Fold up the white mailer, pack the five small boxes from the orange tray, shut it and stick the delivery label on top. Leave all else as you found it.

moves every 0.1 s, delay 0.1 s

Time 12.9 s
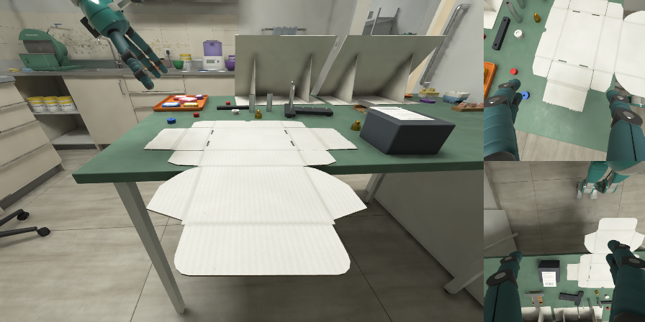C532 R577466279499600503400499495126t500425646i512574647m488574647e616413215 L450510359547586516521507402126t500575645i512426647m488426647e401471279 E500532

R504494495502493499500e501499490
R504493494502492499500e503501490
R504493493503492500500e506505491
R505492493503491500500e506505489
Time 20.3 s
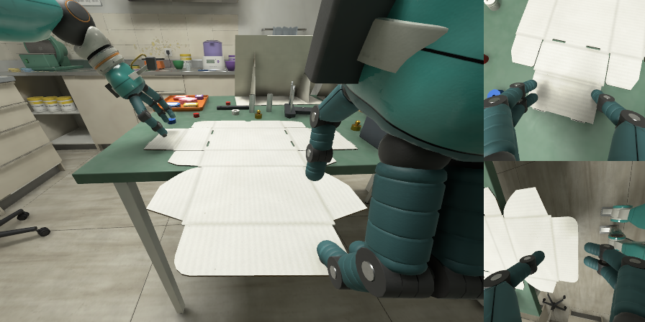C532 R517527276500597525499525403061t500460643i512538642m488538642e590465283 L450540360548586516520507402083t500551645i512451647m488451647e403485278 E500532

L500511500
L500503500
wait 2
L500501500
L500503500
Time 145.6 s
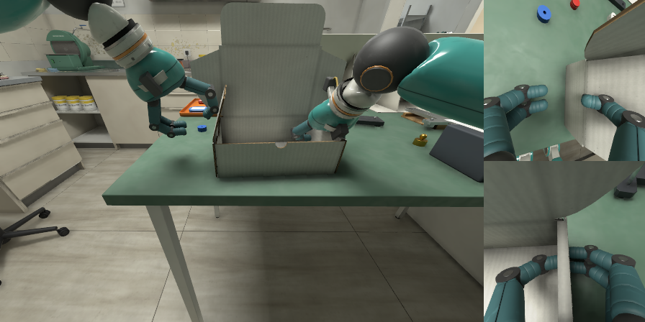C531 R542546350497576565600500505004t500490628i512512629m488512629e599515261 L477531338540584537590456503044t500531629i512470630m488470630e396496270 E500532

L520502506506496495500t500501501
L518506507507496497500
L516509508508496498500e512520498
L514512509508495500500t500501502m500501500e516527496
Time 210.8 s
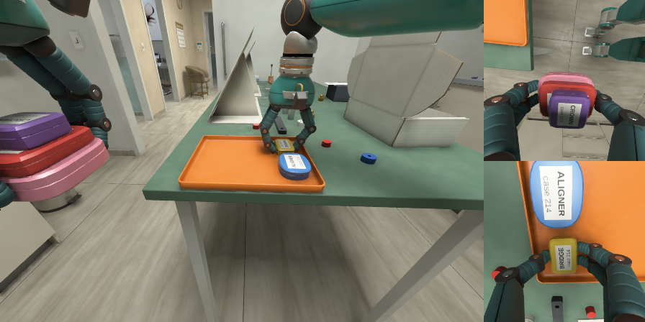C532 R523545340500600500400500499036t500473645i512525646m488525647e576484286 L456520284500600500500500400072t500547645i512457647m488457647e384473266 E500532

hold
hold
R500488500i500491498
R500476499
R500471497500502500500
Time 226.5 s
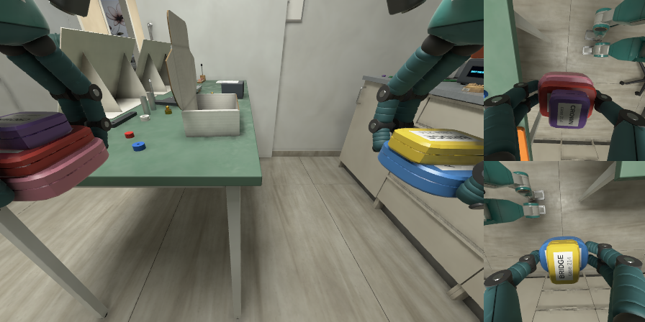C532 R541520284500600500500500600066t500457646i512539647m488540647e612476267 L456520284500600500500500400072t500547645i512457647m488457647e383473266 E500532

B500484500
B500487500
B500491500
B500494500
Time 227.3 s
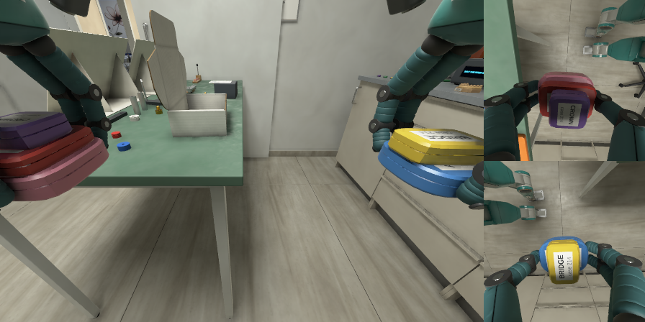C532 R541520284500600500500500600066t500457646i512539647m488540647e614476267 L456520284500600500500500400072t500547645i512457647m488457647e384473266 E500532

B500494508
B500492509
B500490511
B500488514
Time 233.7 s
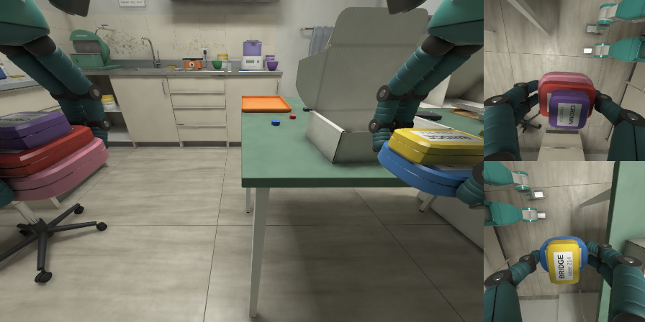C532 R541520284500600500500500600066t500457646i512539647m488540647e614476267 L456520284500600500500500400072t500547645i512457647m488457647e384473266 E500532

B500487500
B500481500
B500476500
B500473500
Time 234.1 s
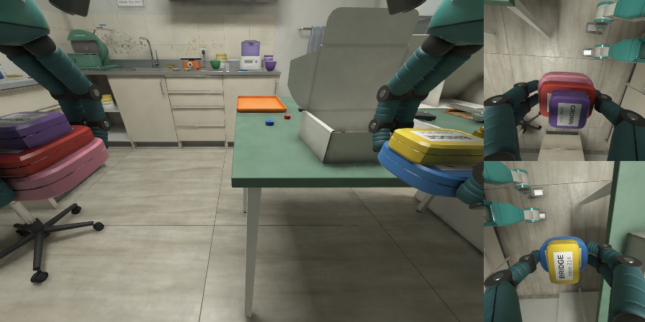C532 R541520284500600500500500600066t500457646i512539647m488540647e614476267 L456520284500600500500500400072t500547645i512457647m488457647e385473266 E500532

B500469500
B500467500
B500465500
B500464500
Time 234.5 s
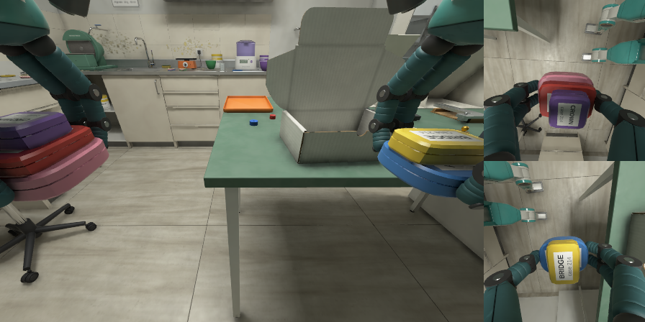C532 R541520284500600500500500600066t500457646i512539647m488540647e612476267 L456520284500600500500500400072t500547645i512457647m488457647e382473266 E500532

B500465500
B500467500
B500469500
B500472500
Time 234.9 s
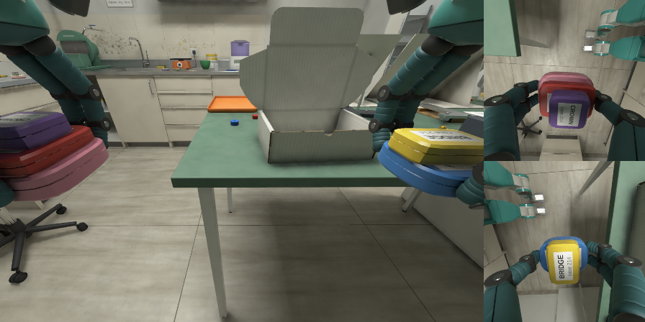C532 R541520284500600500500500600066t500457646i512539647m488540647e612476267 L456520284500600500500500400072t500547645i512457647m488457647e382473266 E500532

B500476500
B500481500
B500487500
B500492500
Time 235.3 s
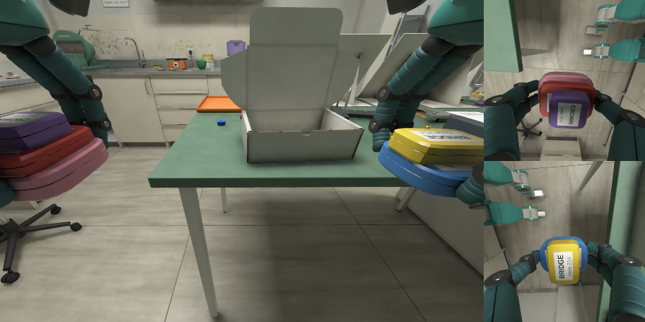C532 R541520284500600500500500600066t500457646i512539647m488540647e613476267 L456520284500600500500500400072t500547645i512457647m488457647e384473266 E500532

hold
B502495500
B505489501
B509482502
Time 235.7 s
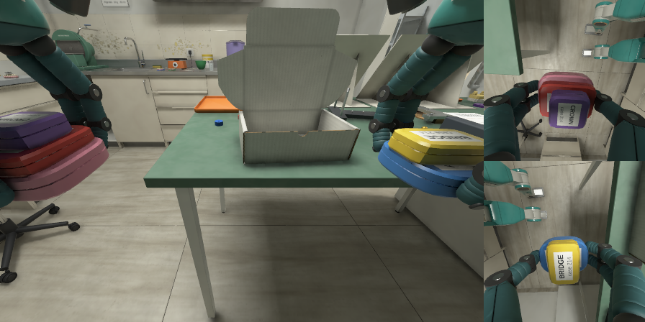C532 R541520284500600500500500600066t500457646i512539647m488540647e614476267 L456520284500600500500500400072t500547645i512457647m488457647e385473267 E500532

B512476503
B514471504
B515468504
B516467504
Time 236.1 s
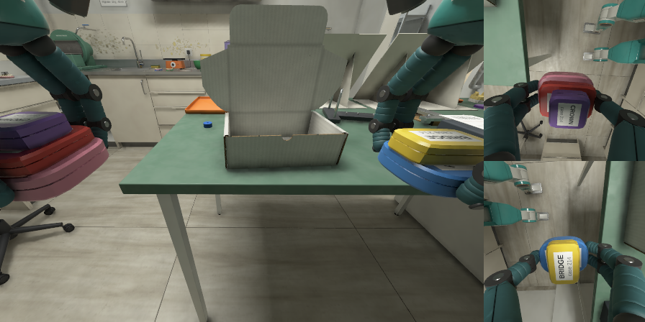C532 R541520284500600500500500600066t500457646i512539647m488540647e612476266 L456520284500600500500500400072t500547645i512457647m488457647e383473266 E500532

B516467504
B515469504
B514472503
B512476503
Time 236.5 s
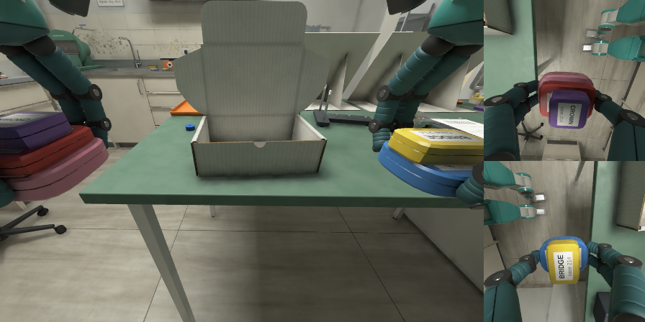C532 R541520284500600500500500600066t500457646i512539647m488540647e612476266 L456520284500600500500500400072t500547645i512457647m488457647e383473265 E500532

B508482502
B505489501
hold
hold
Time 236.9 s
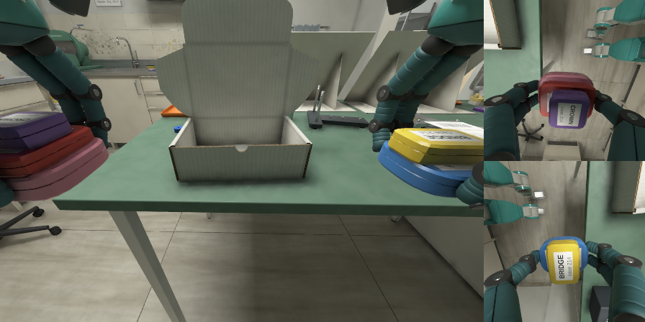C532 R541520284500600500500500600066t500457646i512539647m488540647e613476267 L456520284500600500500500400072t500547645i512457647m488457647e384473266 E500532

hold
hold
hold
R495500510
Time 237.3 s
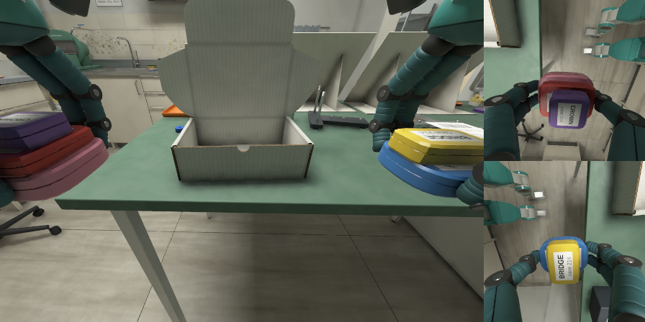C532 R541520284500600500500500600066t500457646i512539647m488540647e614476267 L456520284500600500500500400072t500547645i512457647m488457647e385473266 E500532

R487500520
R481501527500499500500e480499517
R480501532e478491518
R479501534e477491517
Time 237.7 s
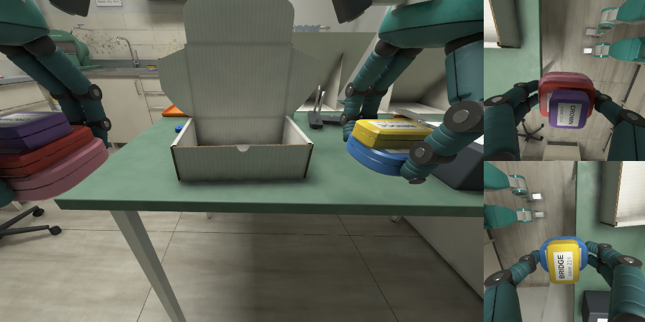C532 R535520293500600499499501600066t500457646i512539647m488540647e608476272 L456520284500600500500500400072t500547645i512457647m488457647e384473266 E500532

R479500534
R479501533501499500500
R479501533
R479501534501499501500
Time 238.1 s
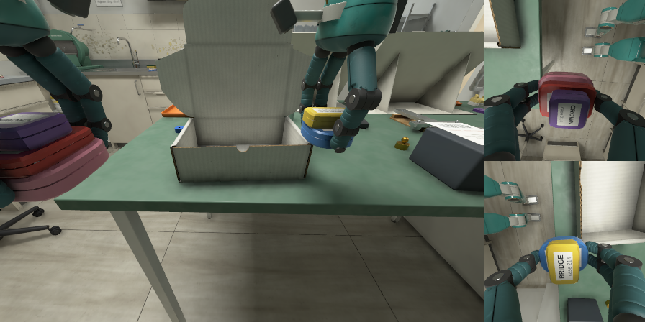C532 R526521308500600499498501600066t500457646i512539647m488540647e597474279 L456520284500600500500500400072t500547645i512457647m488457647e384473266 E500532

R479501534
R479500534501499500500
R479500533
R482500529
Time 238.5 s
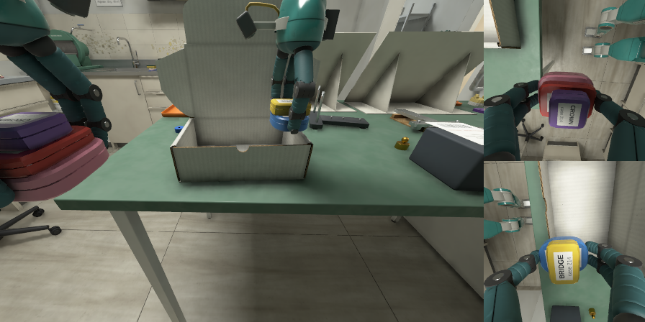C532 R516521323500600499497501600066t500457646i512539647m488540647e583474285 L456520284500600500500500400072t500547645i512457647m488457647e384473266 E500532

R486501523
R492500513
hold
hold
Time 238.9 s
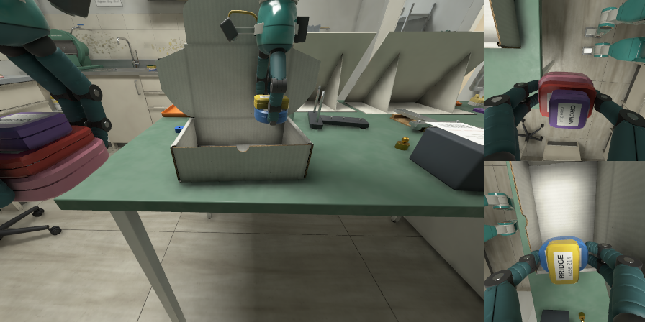C532 R511521331500600499497501600066t500457646i512539647m488540647e573473288 L456520284500600500500500400072t500547645i512457647m488457647e384473266 E500532

R500500500501500500500
R500500500
R500502500
R500510502
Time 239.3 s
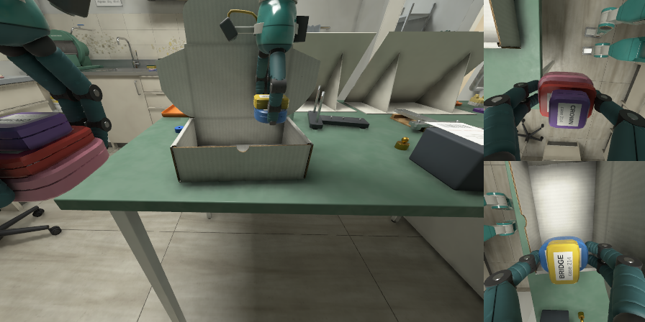C532 R511521331500600500497500600066t500457646i512539647m488540647e573473288 L456520284500600500500500400072t500547645i512457647m488457647e384473266 E500532

R500519504
R500523504
R500523503
R500523501
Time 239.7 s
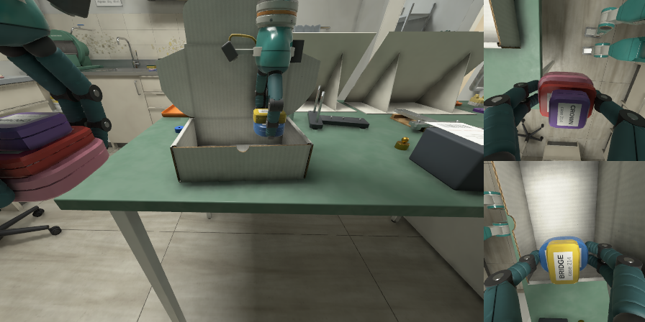C532 R511529332500600500497500600066t500457646i512539647m488540647e572476287 L456520284500600500500500400072t500547645i512457647m488457647e384473266 E500532

R500523500
R500521500e501508499
R500518500e501506499
R500514500e500506499
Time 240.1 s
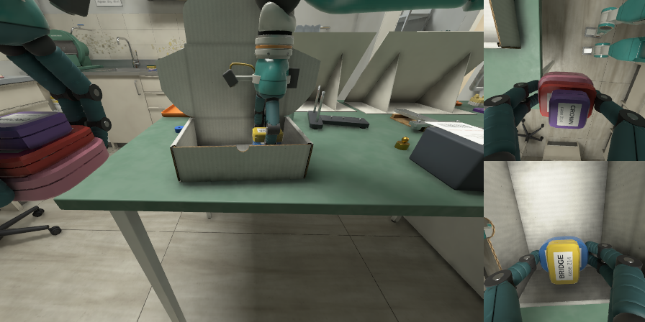C532 R511539332500600500497500600066t500457646i512539647m488540647e572481287 L456520284500600500500500400072t500547645i512457647m488457647e384473266 E500532

R500511500
R500510500
R500509500
R500505500
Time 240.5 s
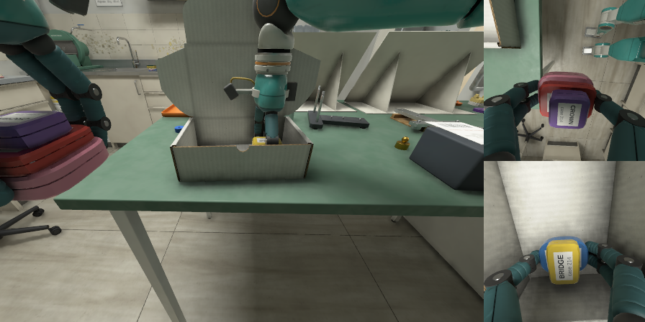C532 R511544332500600500497500600066t500457646i512539647m488540647e572483287 L456520284500600500500500400072t500547645i512457647m488457647e384473266 E500532

hold
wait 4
R499499499
hold
hold
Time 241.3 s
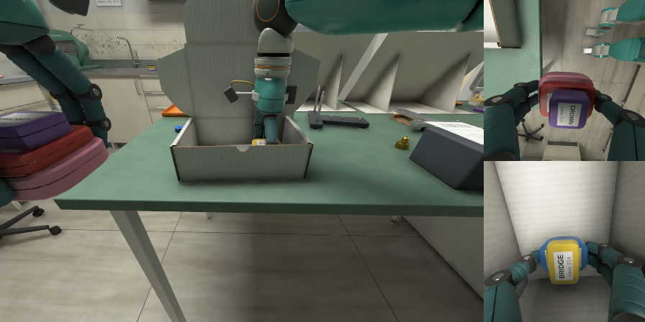C532 R511544332500600500497500600066t500457646i512539647m488540647e572484286 L456520284500600500500500400072t500547645i512457647m488457647e384473266 E500532

hold
R501500500t500506499i500495499m500495500
R501499500t500499500i500499500m500499500
Rt500498500i500502500m500502500
Rt500498500i500503500m500503500
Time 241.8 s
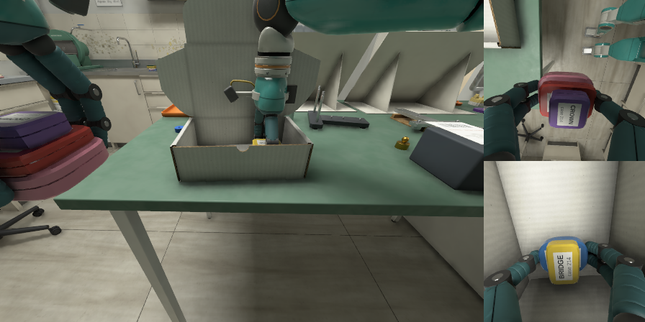C532 R511544332500600500497500600067t500456646i512539647m488541647e572484286 L456520284500600500500500400072t500547645i512457647m488457647e384473266 E500532

R500499500t500497500i500504500m500504500
Rt500496500i500507500m500505500
Rt500497500
Rt500499500
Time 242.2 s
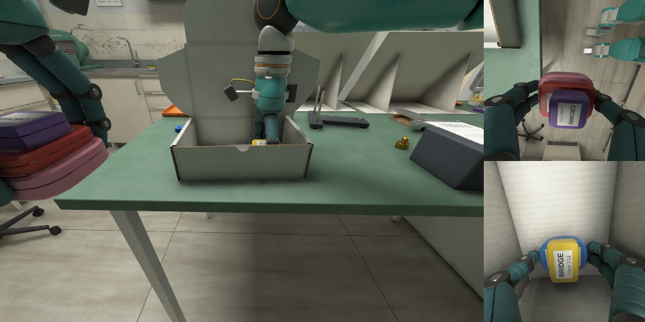C532 R511544332500600500497500600074t500452646i512543647m488544647e572484286 L456520284500600500500500400072t500547645i512457647m488457647e384473266 E500532

hold
hold
R500486499
R500472500
R500465500
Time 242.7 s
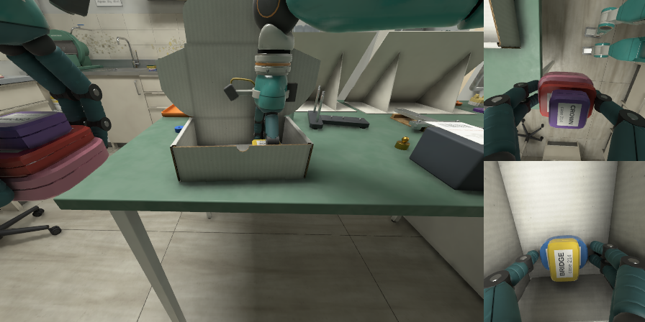C532 R511542332500600500497500600078t500451646i512547647m488546647e572483287 L456520284500600500500500400072t500547645i512457647m488457647e384473266 E500532

R501466499
R505465499
R511467497
R524470491e525483496
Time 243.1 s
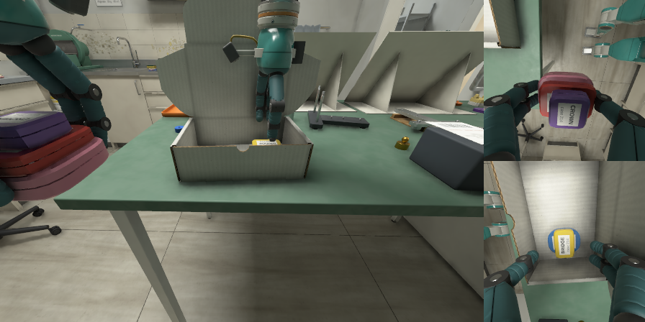C532 R512527332500600500497500600078t500451646i512547647m488547647e574475287 L456520284500600500500500400072t500547645i512457647m488457647e384473266 E500532

R536472487 L501500502
R540470487 L507500511
R535468489500500501500t500505500i500496500m500496500 L514500521
R524468494502501507500t500513500i500488500m500488500 L518500529500499500500
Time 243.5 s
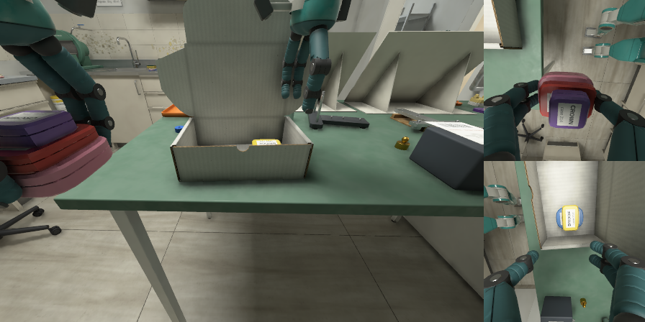C532 R526513327500600501497499600078t500451646i512547647m488547647e587469284 L457520286500600500500500400072t500547645i512457647m488457647e386474268 E500532

R513469499504502513500 L519501532
R505468503506502516500t500511500i500488500m500488500 L520501533
R500465505506502517500t500503500i500497500m500498500 L520500533501499500500
R498464506506502518500t500507499i500495499m500495499 L520500533
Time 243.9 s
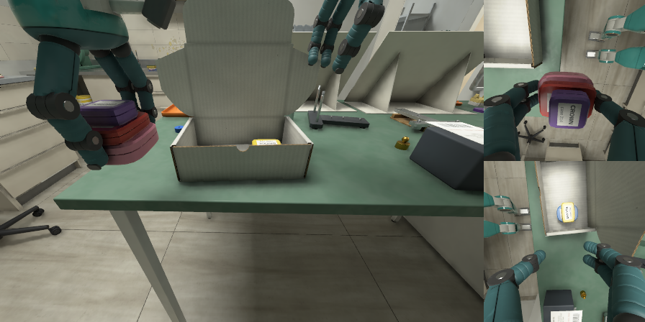C532 R532499326483598507499493600055t500463646i512536647m488536647e599465279 L466520299500600499501499400072t500547645i512457647m488457647e396475275 E500532

R497465506506502518500t500503500i500497500m500497500 L520501533501499500500
R496466507506502517500t500505500i500495500m500495500 L520501533
R495467509506502516500t500503500i500496500m500496500 L520500532501499500500
R492471513506502515500t500509498i500494499m500494499 L520500530
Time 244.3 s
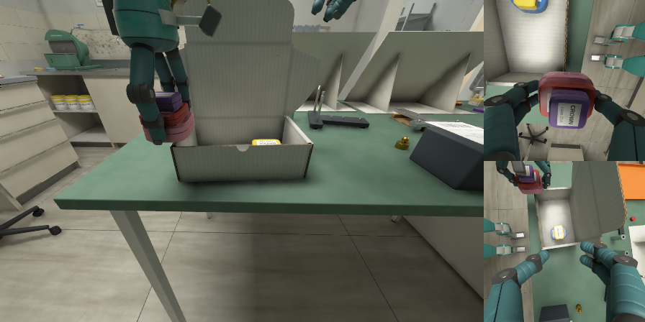C532 R530483329459590516506485599046t500468645i512531646m488531647e606465275 L475521314500600499503499400072t500547645i512457647m488457647e408475282 E500532

R487475520505502513500t500501500i500498500m500498500e495498503 L520500528
R480483531503501508500t500506499i500495499m500495499 L520500526
R474490539t500497501i500501501m500501501 L518499523
R474497538 L510501514
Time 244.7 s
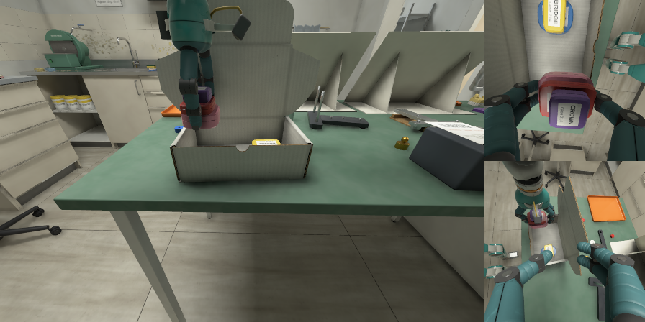C532 R524472338443579523511480597037t500473645i512527646m488527646e602464277 L483521326500600500503500400072t500547645i512457647m488457647e421474287 E500532

R478498532
R488499518i500501500m500501500
L500499499
hold
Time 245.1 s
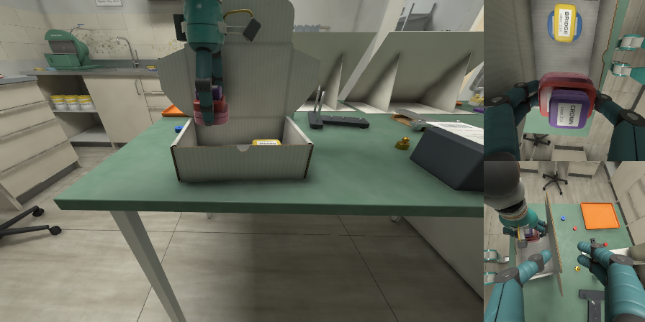C532 R515471351443579522510480597040t500471645i512528647m488528647e588460284 L486521330500600500503500400072t500547645i512457647m488457647e426474287 E500532

hold
L500510502
L500519504
L500524504
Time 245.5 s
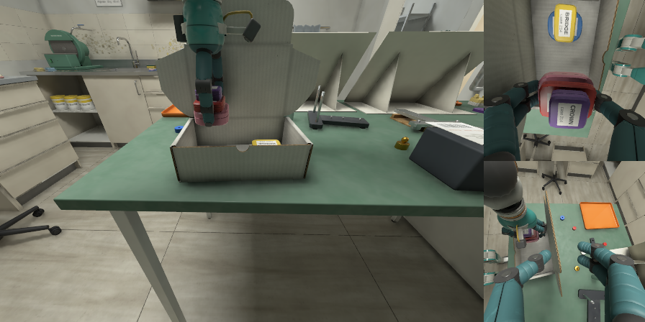C532 R515471351443579523511480597040t500471645i512528647m488528647e588461284 L486523330500600500503500400072t500547645i512457647m488457647e425474287 E500532

L500523503
L500523501
L500522500
L500521500e499507499
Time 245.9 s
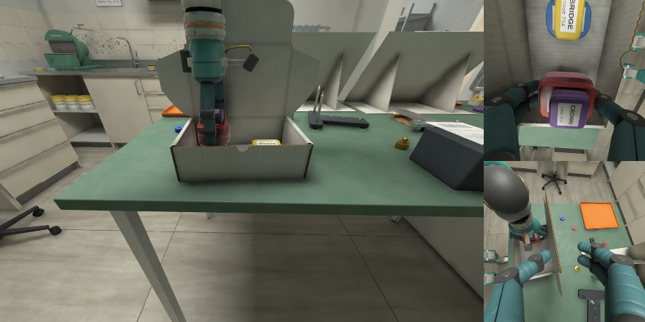C532 R515471351444579523511480597040t500471645i512528647m488528647e588461284 L486532331500600500503500400072t500547645i512457647m488457647e426480287 E500532

L500518500
L500514501
L500511500
L500510499
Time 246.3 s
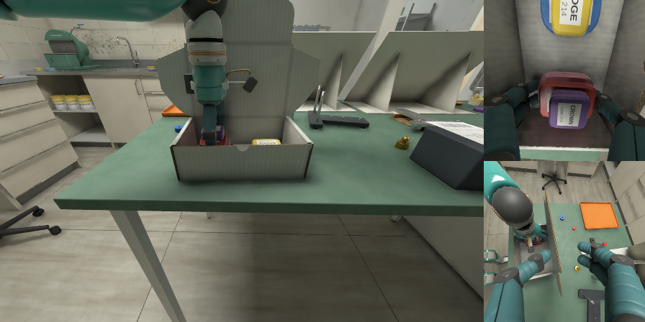C532 R515471351444579523511480597040t500471645i512528647m488528647e588460284 L486541332500600500503500400072t500547645i512457647m488457647e426483286 E500532

L500509499
L500505500
hold
hold
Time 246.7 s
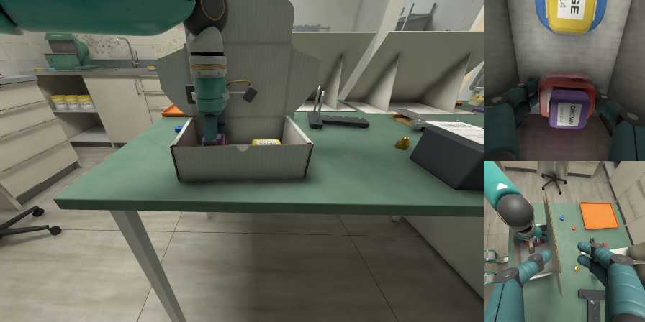C532 R515471351444579523511480597040t500471645i512528647m488528647e588460284 L486545331500600500503500400072t500547645i512457647m488457647e427485286 E500532

L500500500
L500502500
L500504500
L500505500
hold
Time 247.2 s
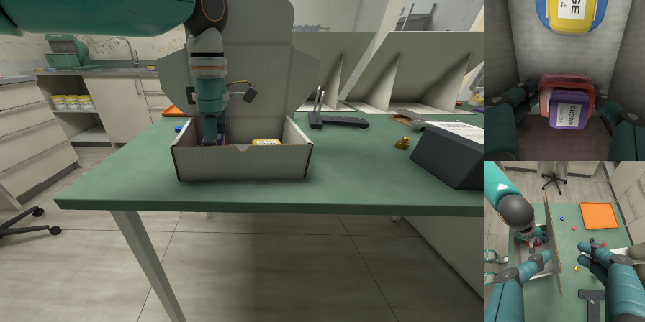C532 R515471351444579523511479597040t500471645i512528647m488528647e588461284 L486545331500600500503500400072t500547645i512457647m488457646e427485286 E500532

hold
L500505500
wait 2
R499510501
R499520501500501500500t500504500i500496500m500496500
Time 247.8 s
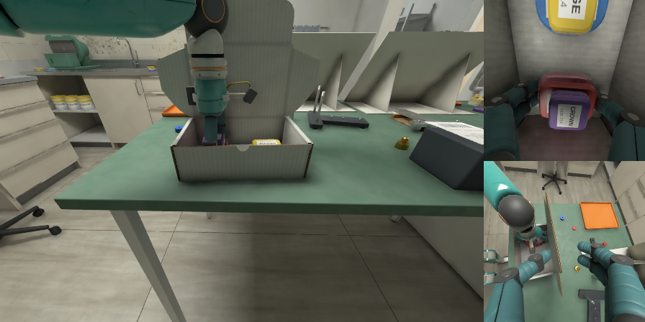C532 R515472351443579523511479597040t500471645i512528647m488528647e588461284 L486545332500600500503500400072t500547645i512457646m488458646e427485286 E500532

R500522501t500505500i500495500m500495500
R500518501t500505500i500495500m500495500
R500514501t500505500i500495500m500495500
R500510501t500505500i500495500m500495500 L499504500
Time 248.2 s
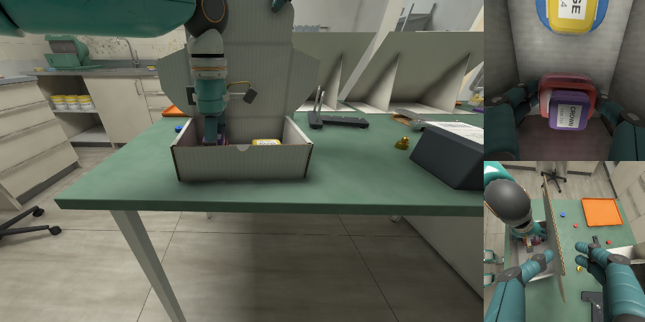C532 R515481352444579524512480597031t500476645i512524647m488524647e590466283 L486545332500600500503500400072t500547645i512457646m488458646e427485286 E500532

R500509500t500505500i500495500m500495500
R500508500t500505500i500495500m500495500
R500508501t500505500i500495500m500495500
R500508501t500505500i500495500m500495500
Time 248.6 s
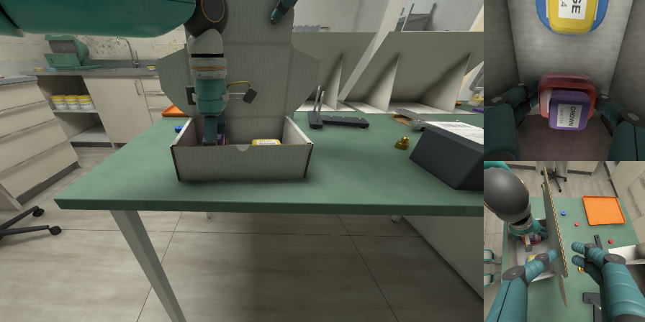C532 R515484352444579524512480597019t500482645i512518647m488518647e591468283 L486545332500600500503500400072t500547645i512457646m488458646e427485286 E500532

Rt500505500i500495500m500495500
R500501500t500505500i500495500m500495500
Rt500505500i500495500m500495500
Rt500505500i500495500m500495500
